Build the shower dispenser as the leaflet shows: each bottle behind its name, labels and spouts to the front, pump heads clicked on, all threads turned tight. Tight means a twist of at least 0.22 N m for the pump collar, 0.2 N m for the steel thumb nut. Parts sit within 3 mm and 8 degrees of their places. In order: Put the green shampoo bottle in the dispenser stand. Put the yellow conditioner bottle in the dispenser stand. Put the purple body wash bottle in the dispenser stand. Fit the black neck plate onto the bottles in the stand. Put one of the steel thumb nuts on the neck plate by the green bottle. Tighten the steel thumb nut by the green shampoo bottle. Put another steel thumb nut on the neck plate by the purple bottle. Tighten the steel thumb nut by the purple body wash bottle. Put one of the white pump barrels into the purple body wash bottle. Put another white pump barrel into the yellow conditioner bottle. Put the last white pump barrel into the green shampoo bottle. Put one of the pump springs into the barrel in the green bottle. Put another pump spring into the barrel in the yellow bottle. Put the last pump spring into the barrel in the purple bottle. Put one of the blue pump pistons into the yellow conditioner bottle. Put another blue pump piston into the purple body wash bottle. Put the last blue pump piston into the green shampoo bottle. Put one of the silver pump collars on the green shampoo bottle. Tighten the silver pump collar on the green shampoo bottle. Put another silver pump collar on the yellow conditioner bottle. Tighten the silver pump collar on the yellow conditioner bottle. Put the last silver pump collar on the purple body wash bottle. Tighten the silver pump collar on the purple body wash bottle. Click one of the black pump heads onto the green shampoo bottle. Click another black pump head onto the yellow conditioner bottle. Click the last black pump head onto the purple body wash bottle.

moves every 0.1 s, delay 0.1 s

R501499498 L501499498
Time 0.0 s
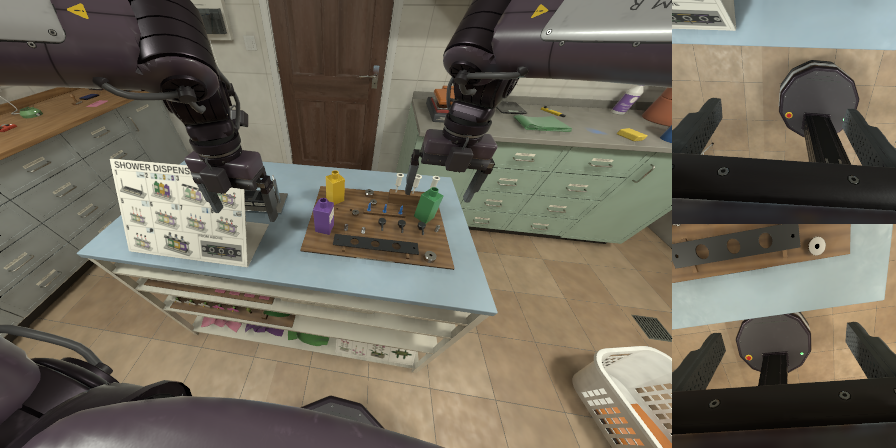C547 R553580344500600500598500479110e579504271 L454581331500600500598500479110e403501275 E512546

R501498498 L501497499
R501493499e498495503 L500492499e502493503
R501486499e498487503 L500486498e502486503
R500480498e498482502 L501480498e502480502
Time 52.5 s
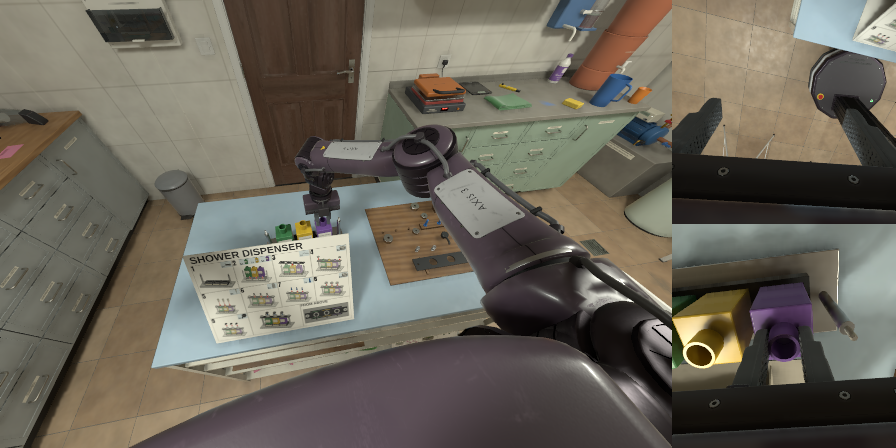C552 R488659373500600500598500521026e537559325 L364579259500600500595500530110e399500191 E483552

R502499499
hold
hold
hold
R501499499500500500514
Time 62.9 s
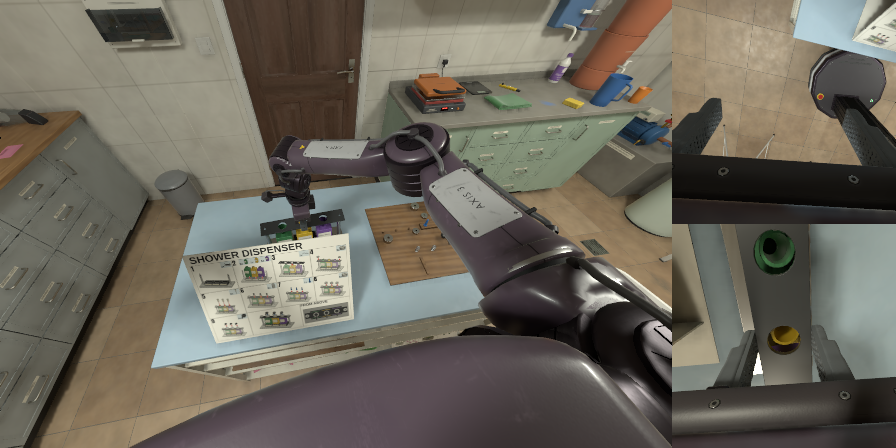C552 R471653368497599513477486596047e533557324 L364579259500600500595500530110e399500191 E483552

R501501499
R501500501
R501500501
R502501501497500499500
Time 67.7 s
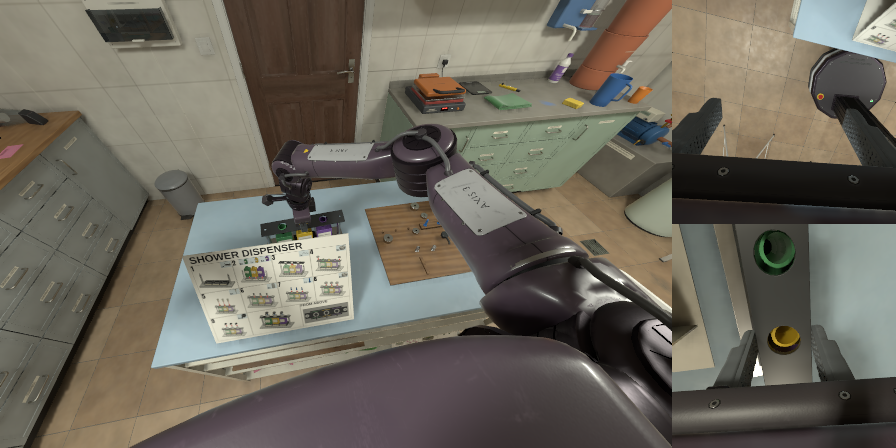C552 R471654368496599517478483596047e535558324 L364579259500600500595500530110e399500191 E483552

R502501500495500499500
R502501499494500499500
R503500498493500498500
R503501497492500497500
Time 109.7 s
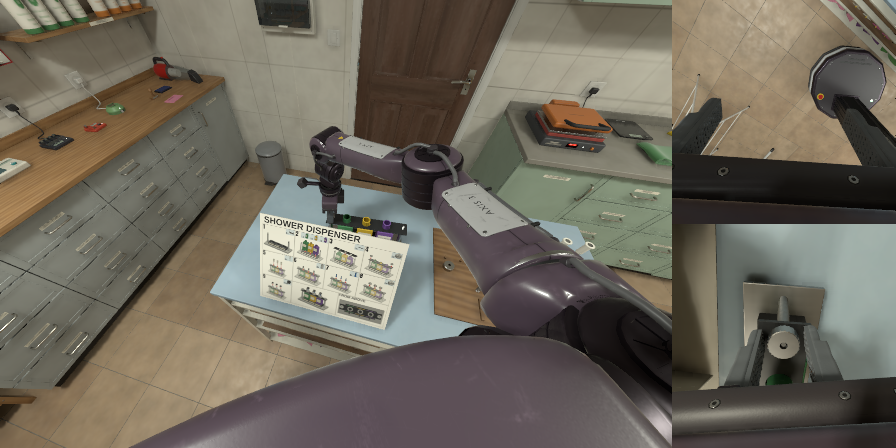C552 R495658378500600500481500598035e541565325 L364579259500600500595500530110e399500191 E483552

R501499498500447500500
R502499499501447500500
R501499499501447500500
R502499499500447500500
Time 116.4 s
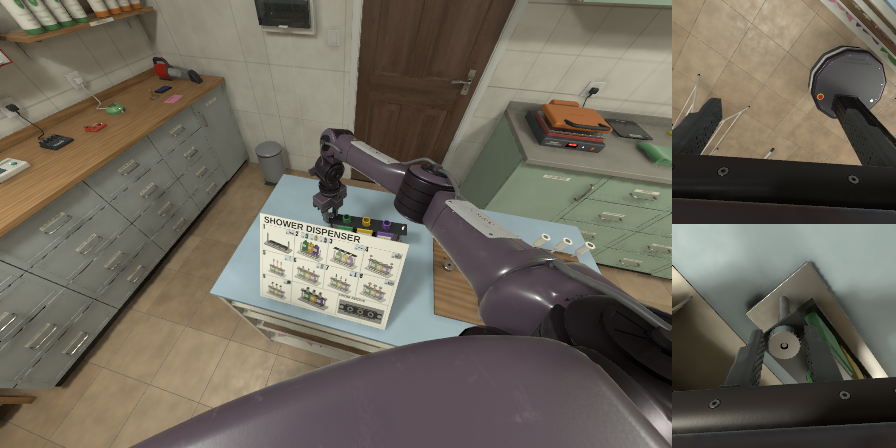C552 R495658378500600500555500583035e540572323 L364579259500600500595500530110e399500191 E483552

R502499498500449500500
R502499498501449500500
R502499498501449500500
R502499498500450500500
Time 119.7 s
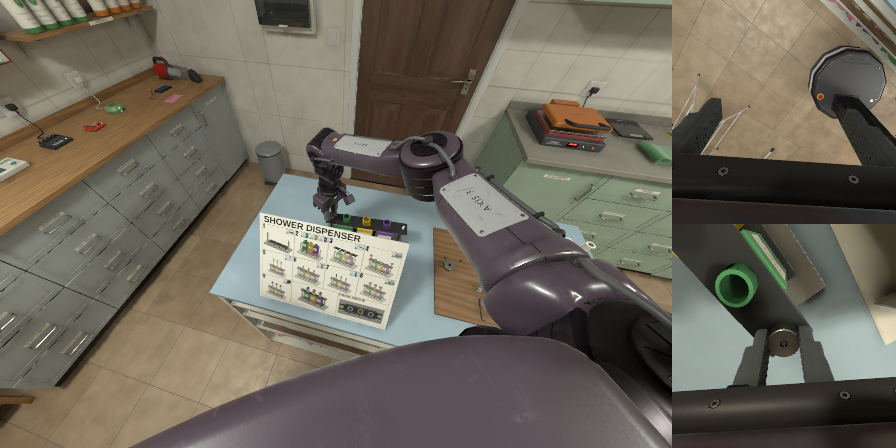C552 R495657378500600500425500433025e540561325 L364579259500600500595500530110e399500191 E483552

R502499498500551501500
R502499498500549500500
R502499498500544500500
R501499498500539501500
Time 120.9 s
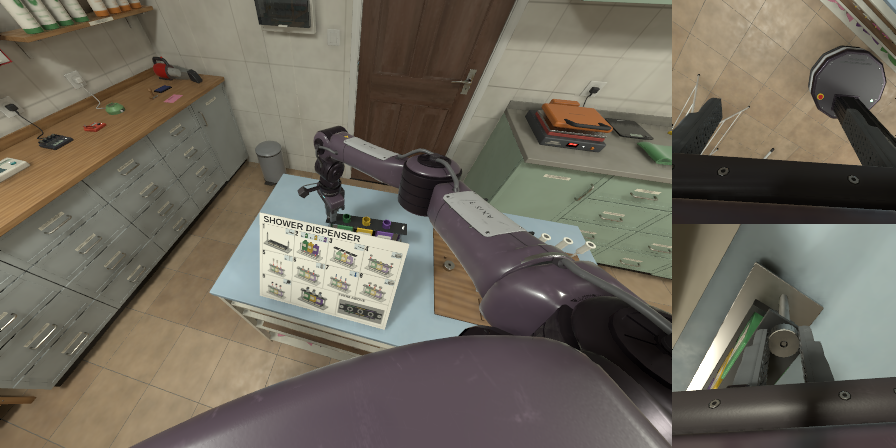C552 R495658378500600500466500594025e541570323 L364579259500600500595500530110e399500191 E483552

R500499499500536501500
R500499499500536501500
R500499499500537501500
R501499499500537500500
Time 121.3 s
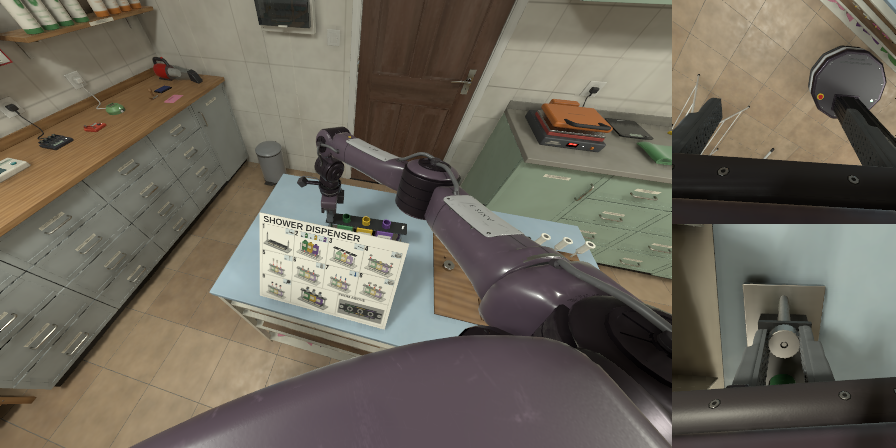C552 R494658378500600500514500599026e540572323 L364579259500600500595500530110e399500191 E483552

R502499499500537500500
R503499498500536500500
R503499498500536500500
R503499497500537500500
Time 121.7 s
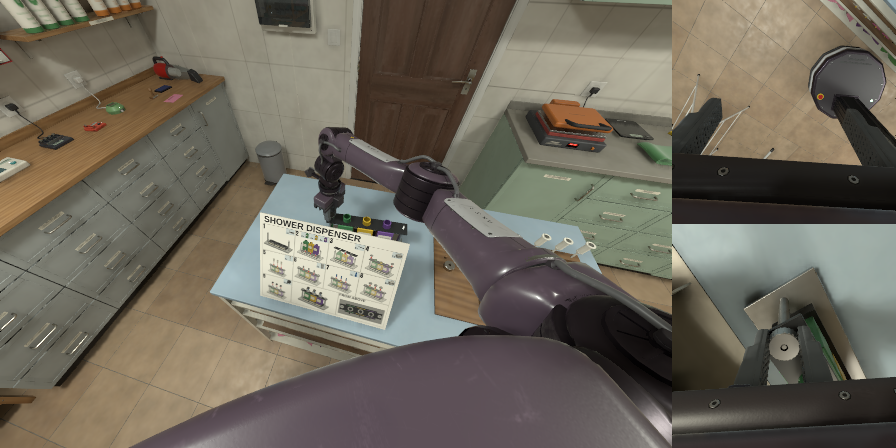C552 R495657378500600500564500577024e540573322 L364579259500600500595500530110e399500191 E483552

R502499497500538500500
R502499498500495500500
hold
hold
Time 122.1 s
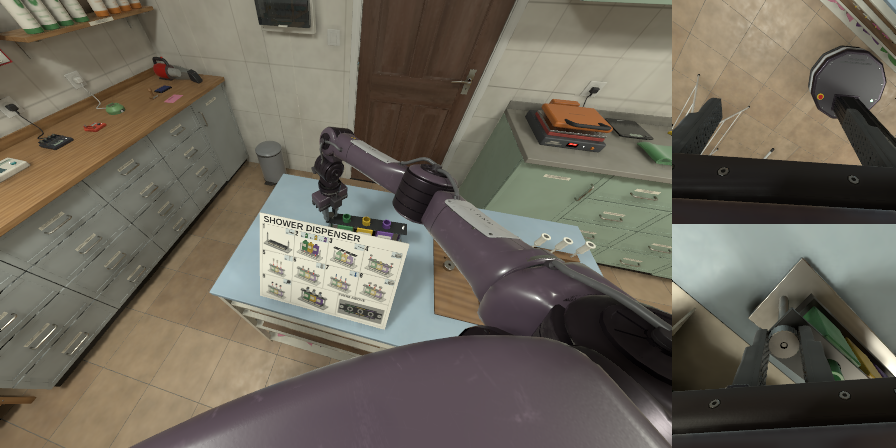C552 R495657378500600500575500566025e540574323 L364579259500600500595500530110e399500191 E483552

hold
hold
R502499499500508500500
R502499499500515500500
R502499499500518500500
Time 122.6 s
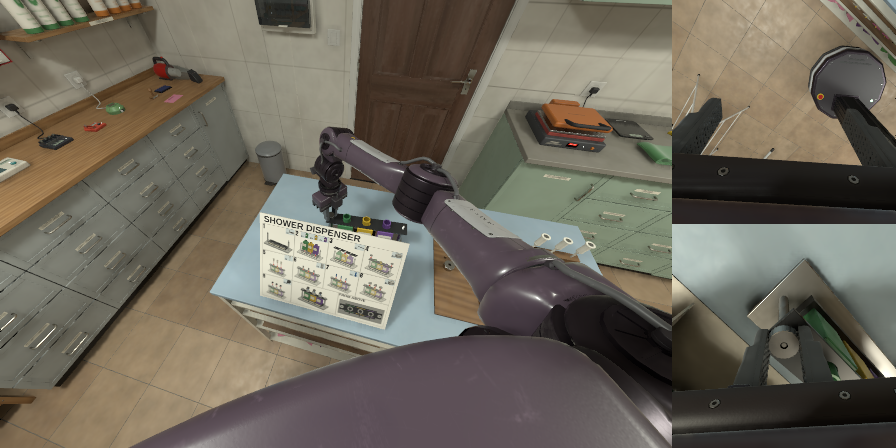C552 R495657379500600500580500560025e540574322 L364579259500600500595500530110e399500191 E483552

R502499498501517500500
R502499498501511500500
hold
hold
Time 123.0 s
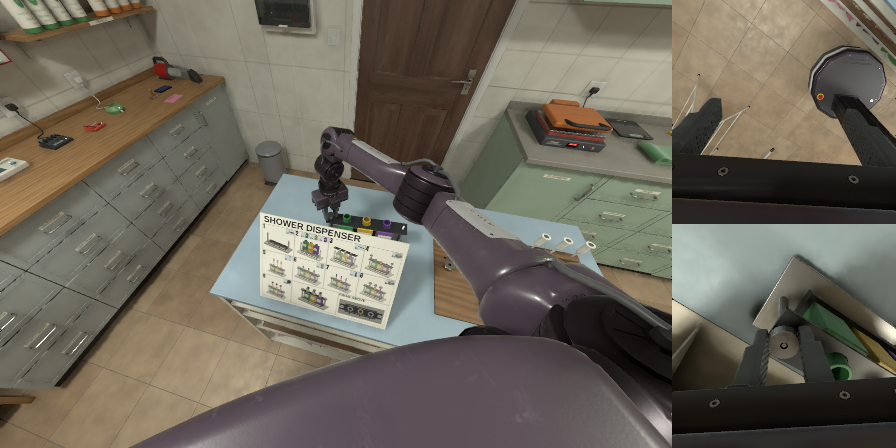C552 R495657378500600501590499544026e541575322 L364579259500600500595500530110e399500191 E483552

hold
R502499498500501500510
R502499498500502501500
hold
R502499499500501500500
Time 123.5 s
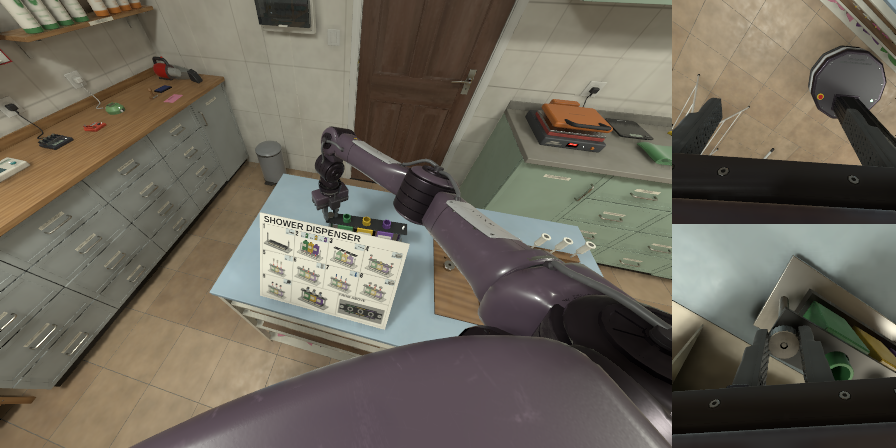C552 R495657378500600500590500543031e541575322 L364579259500600500595500530110e399500191 E483552

hold
hold
R501498498
R501496498
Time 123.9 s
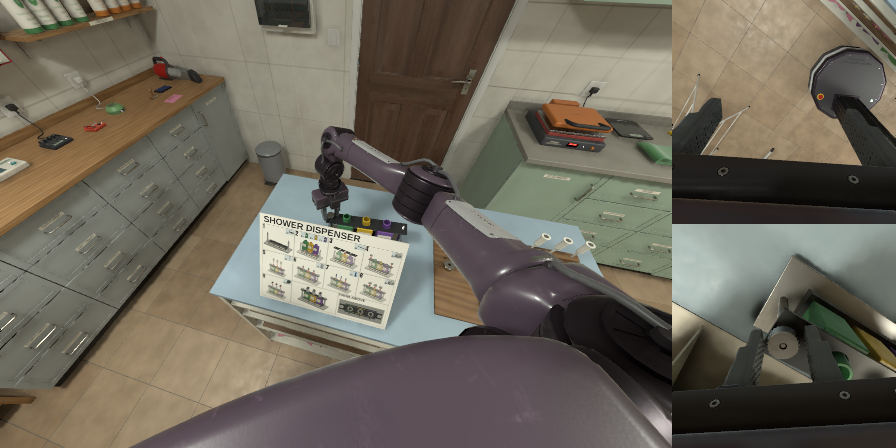C552 R495657379500600500591500542036e540575322 L364579259500600500595500530110e399500191 E483552

R501489498
R502481498e502482505
R502480498e501477506
R503483498e500482504
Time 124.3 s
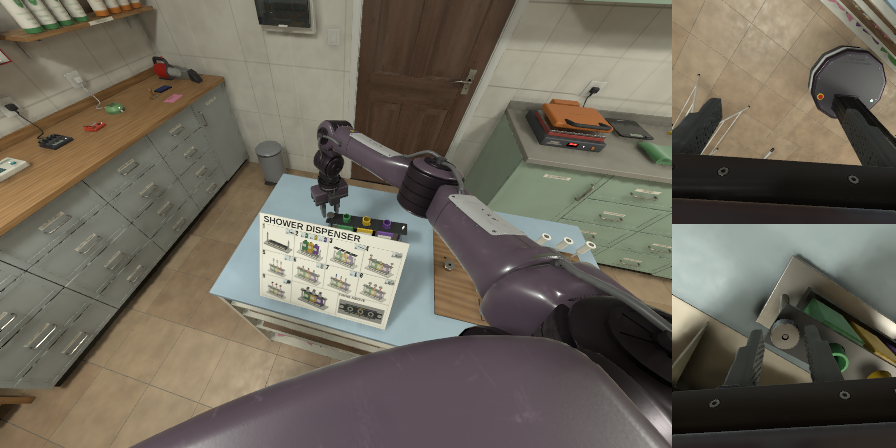C552 R494651379500600501591500542036e542569324 L364579259500600500595500530110e399500191 E483552

R502491497e497491502
R502497498
hold
hold
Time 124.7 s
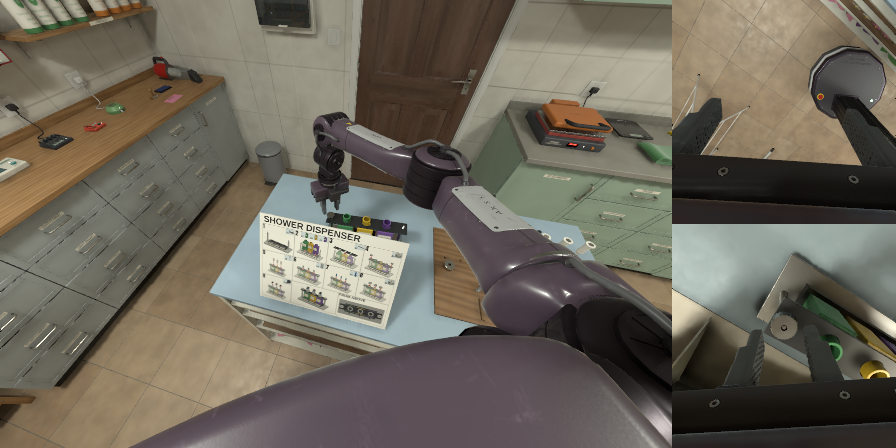C552 R495649379500600500591500542036e543567325 L364579259500600500595500530110e399500191 E483552

R502499498
B499499500
B498497500
B497495500
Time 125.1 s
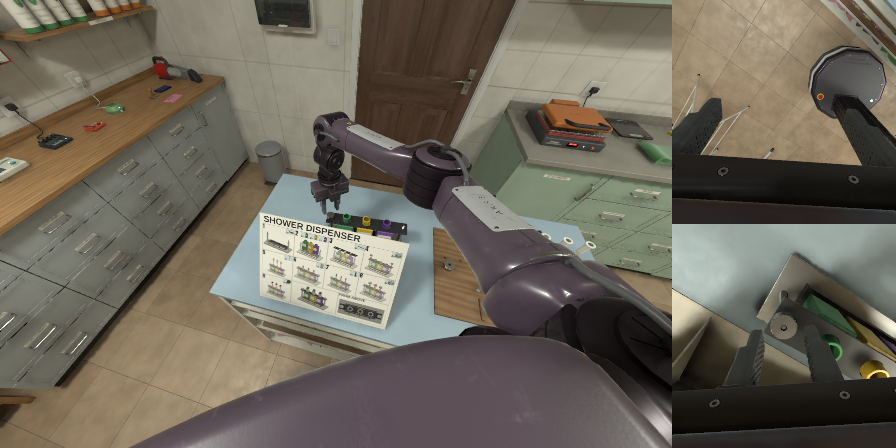C552 R495649378500600500591500542036e543567325 L364579259500600500595500530110e399500191 E483552

B497494500
B496493500
B495492500
B495492500
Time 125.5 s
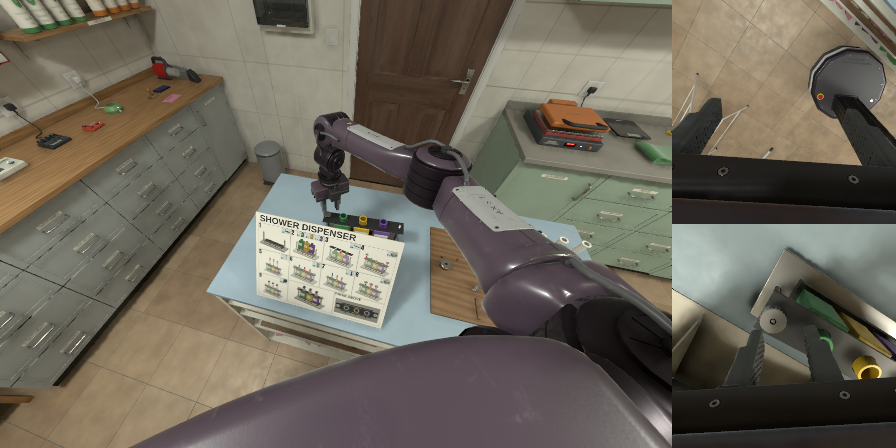C552 R495649378500600500591500542036e543567325 L364578259500600500595500530110e399500191 E483552

B496493500
B496493500
B496494500
B497496500
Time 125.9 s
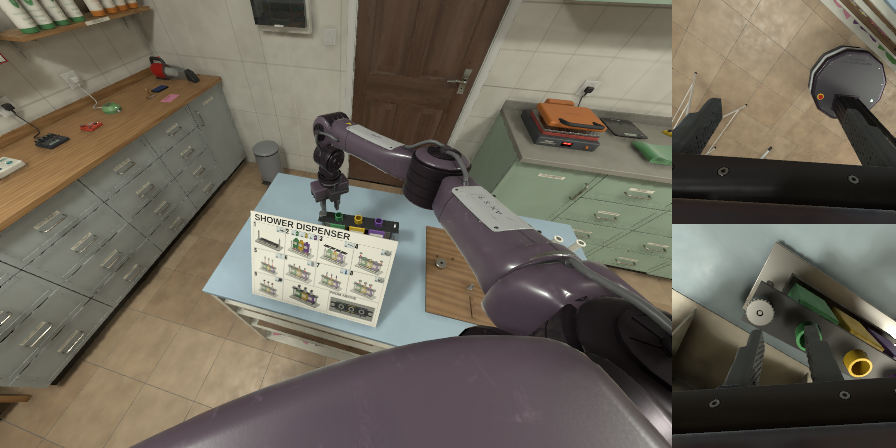C552 R495649378500600500591500542036e543567325 L364579259500600500595500530110e399500191 E483552

hold
hold
B500499500
hold
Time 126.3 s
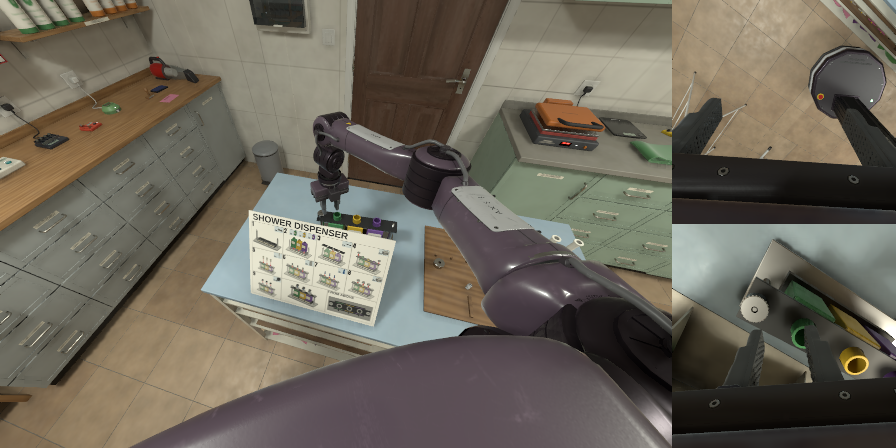C552 R494649379500600500591500542036e543567325 L364579259500600500595500530110e399500191 E483552

hold
B499499500
hold
B499498500
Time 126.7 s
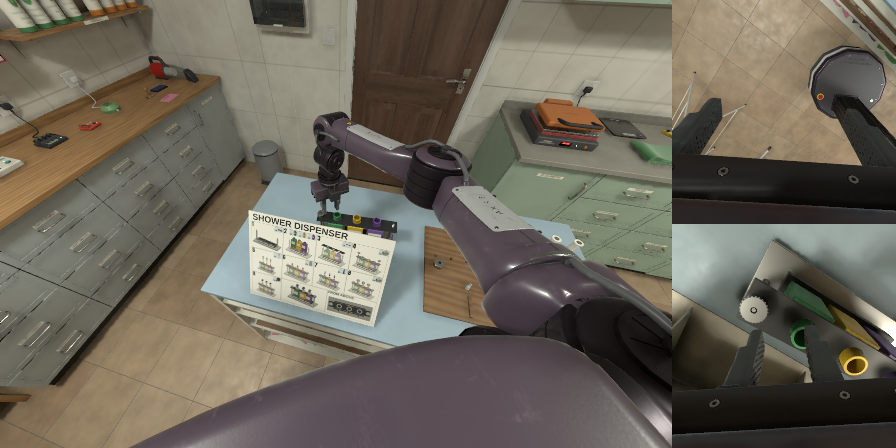C552 R495649378500600500591500542036e543567325 L364579259500600500595500530110e399500191 E483552

B499498500
B498497500
B498497500
B498497500
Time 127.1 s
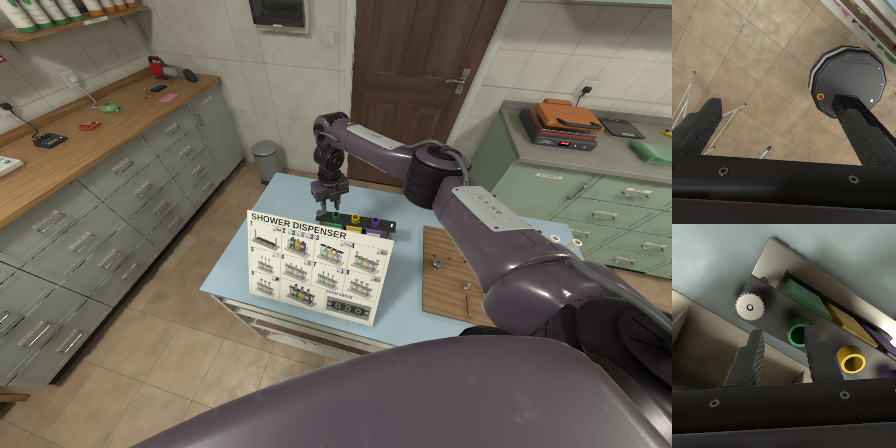C552 R495649378500600500591500542036e543567325 L364579259500600500595500530110e399500191 E483552

B498497500
B498497500
B498497500
B498496500
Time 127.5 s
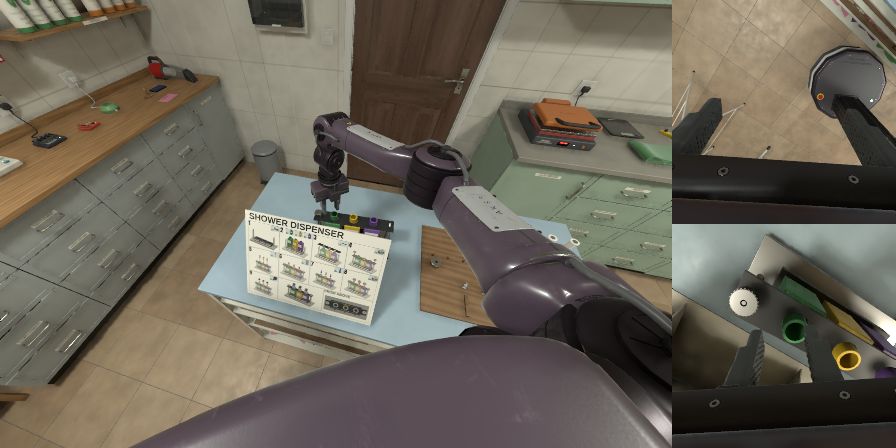C552 R495649378500600500591500542036e543567325 L364579259500600500595500530110e399500191 E483552

B498496501
B498496500
B497496500
B497496500
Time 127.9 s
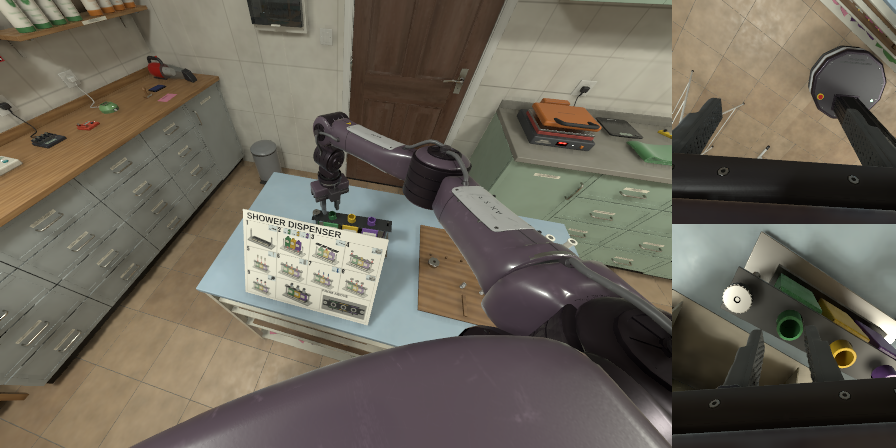C552 R495649378500600500591500542036e543567325 L364579259500600500595500530110e399500191 E483552

B497496500
B497495500
B497495500
B498495500
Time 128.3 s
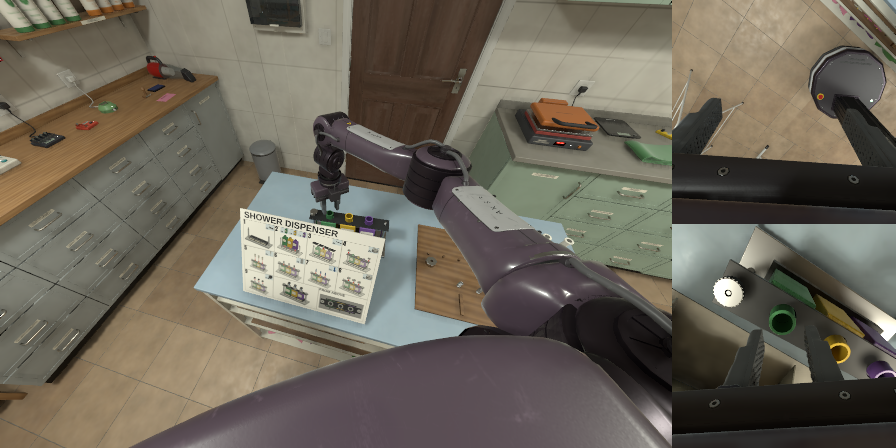C552 R495648378500600500591500542036e543567325 L364579259500600500595500530110e399500191 E483552

B498496500
B497496500
B497495500
B497495500
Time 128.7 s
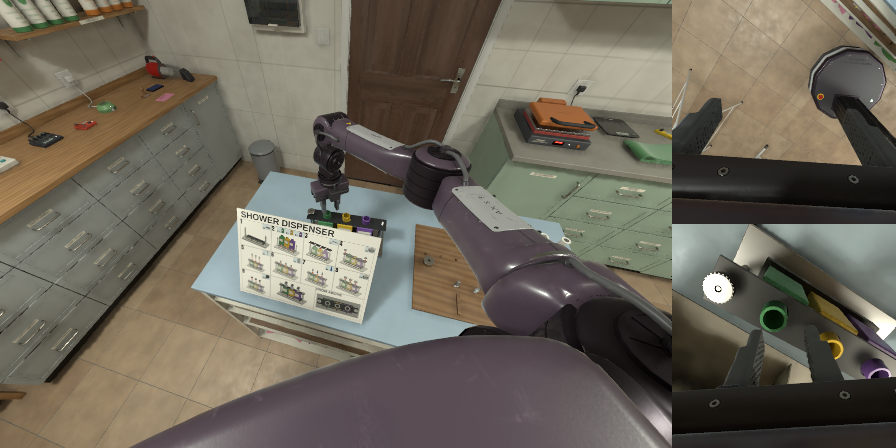C552 R495649378500600500591500542036e543567324 L364579259500600500595500530110e399500191 E483552

B497496500
B497496500
B498496500
B498496500
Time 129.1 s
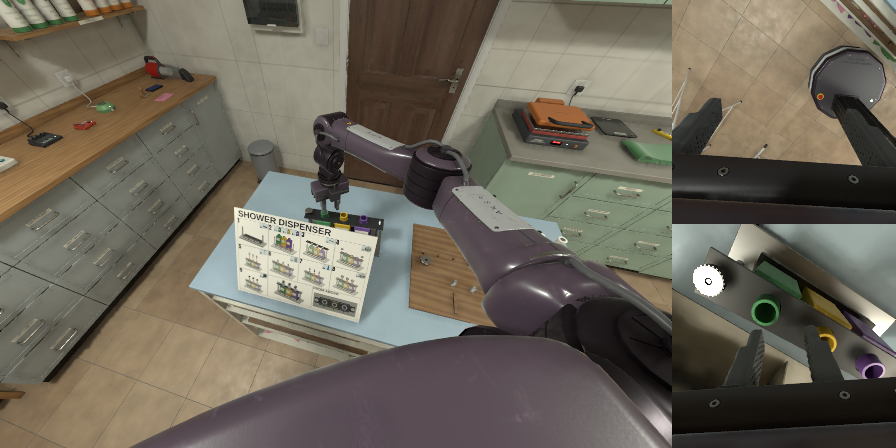C552 R495648378500600500591500542036e543567325 L364579259500600500595500530110e399500191 E483552

B498496500
B498496500
B498496500
B498496500
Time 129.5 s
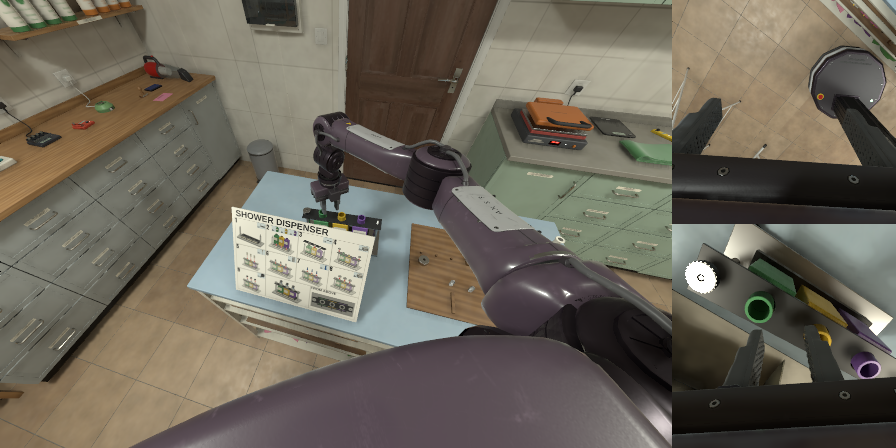C552 R495649378500600500591500542036e543567325 L364579259500600500595500530110e399500191 E483552

B498497500
B498497500
B498498500
B498498500
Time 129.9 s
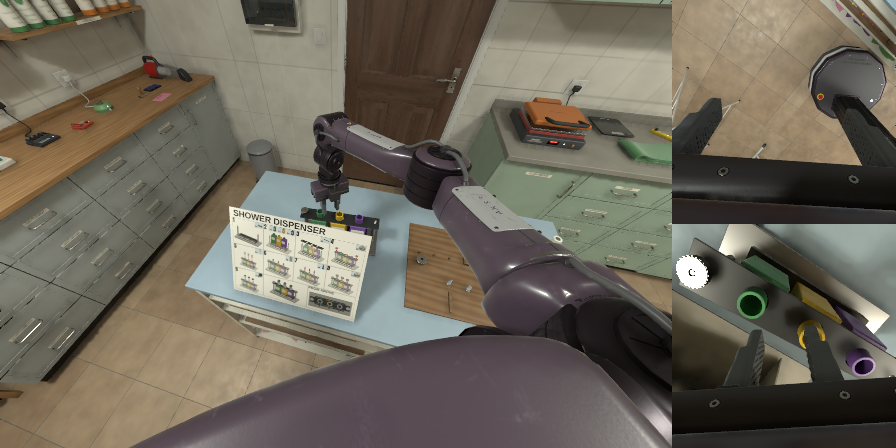C552 R495649378500600500591500542036e543567325 L364579259500600500595500530110e399500191 E483552

B499498500
B499498500
B499498500
hold
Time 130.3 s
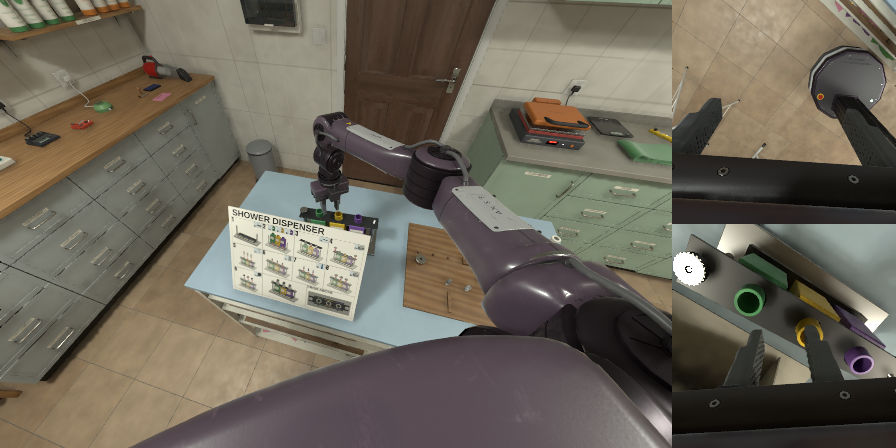C552 R495649378500600500591500542036e543567325 L364579259500600500595500530110e399500191 E483552

B499499500
hold
hold
hold
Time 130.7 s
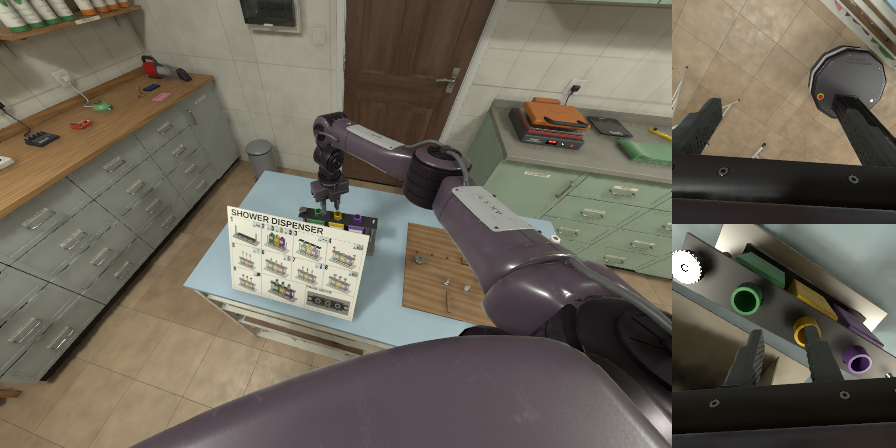C552 R495649378500600500591500542036e543567325 L364579259500600500595500530110e399500191 E483552

B500499500
B499497500
B498496500
B497495500
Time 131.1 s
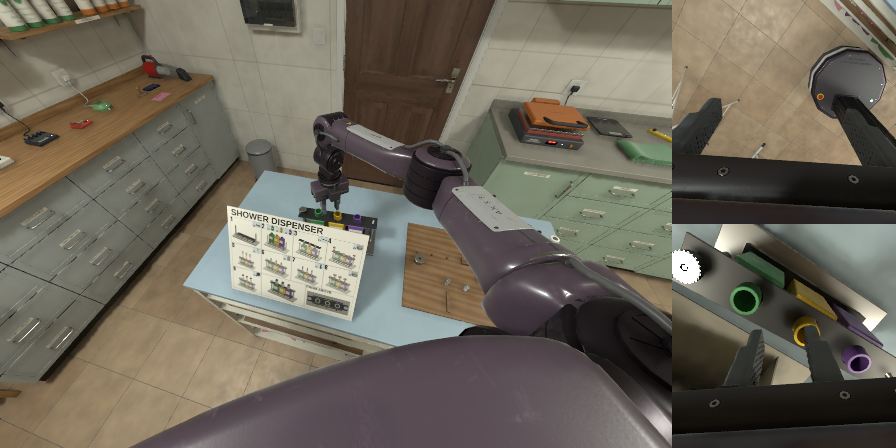C552 R495649378500600500591500542036e543567325 L364579259500600500595500530110e399500191 E483552

B496494500
B495493500
B495492500
B495492500
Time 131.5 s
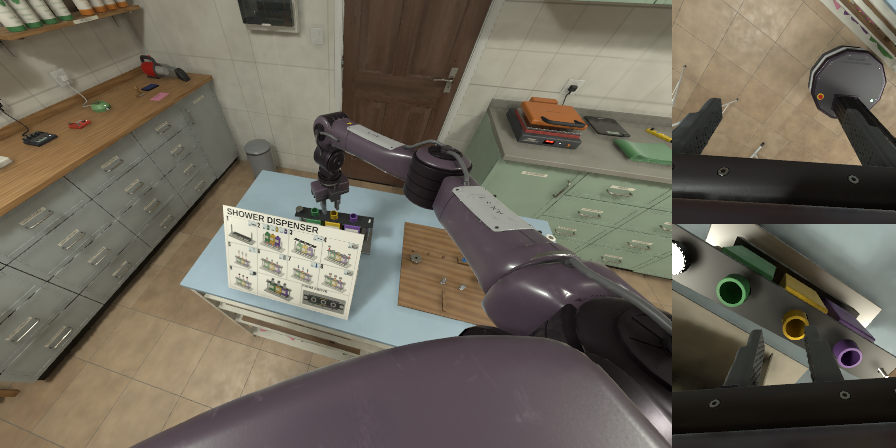C552 R495648378500600500591500542036e543567325 L364579259500600500595500530110e399500191 E483552

B495492500
B495491500
B495491500
B495492500
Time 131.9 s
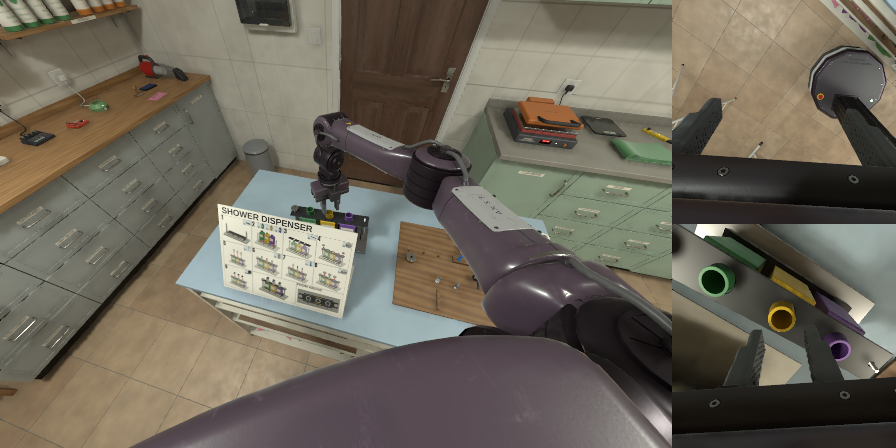C552 R495649378500600500591500542036e543567325 L364579259500600500595500530110e399500191 E483552

B495493500
B496493501
B497494501
B497495500
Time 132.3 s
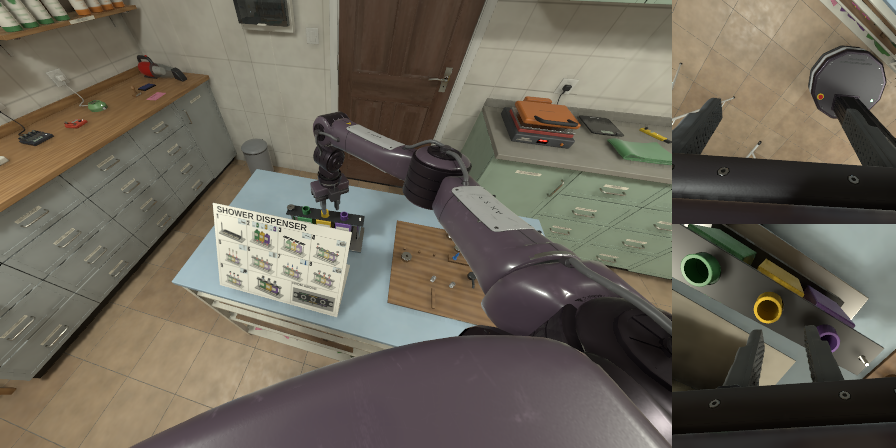C552 R494648378500600500591500542036e543567325 L364579259500600500595500530110e398500191 E483552

B498497499
B499498500
B499498500
B495492500
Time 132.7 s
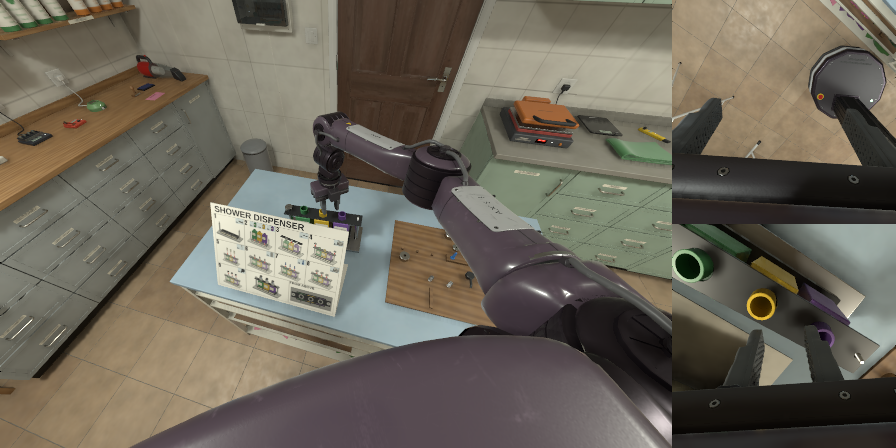C552 R494649378500600500591500542036e543567325 L364579259500600500595500530110e399500191 E483552

B489483500
R505499498500500501500 B486477500
R508498497 B488480500
hold
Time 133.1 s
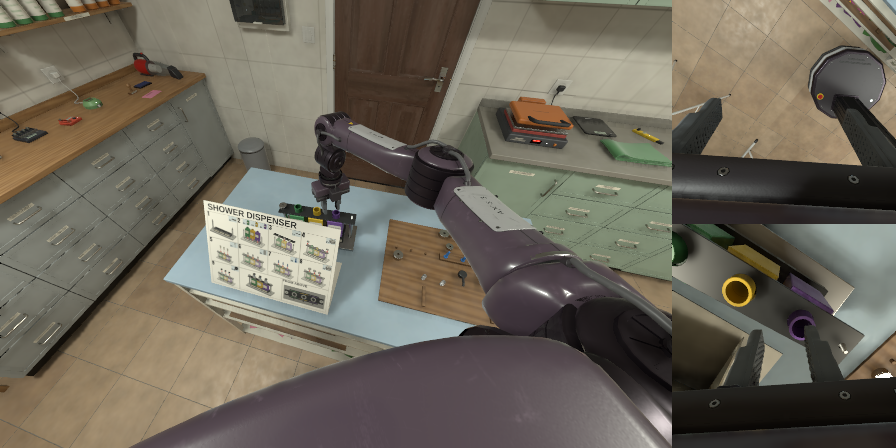C552 R496648378500600500591500542036e544567325 L365579259500600500595500530110e399500191 E483552

hold
hold
hold
hold
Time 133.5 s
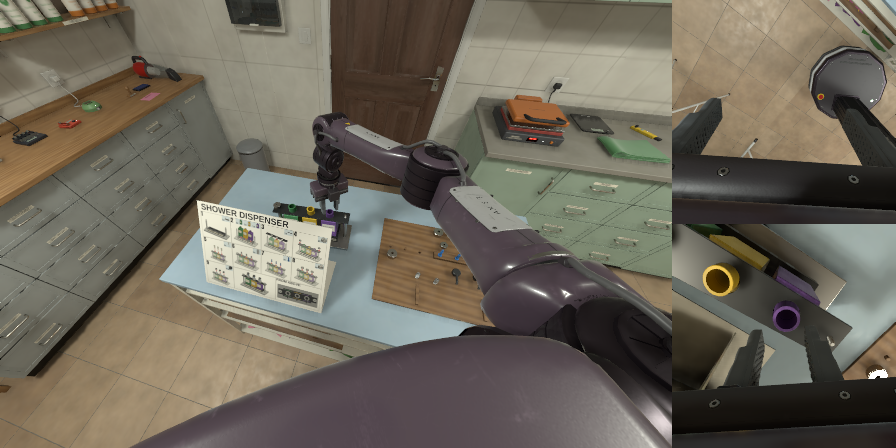C552 R494649378500600500591500542036e543566324 L364579259501600500595499530110e400500191 E483552

hold
hold
hold
hold
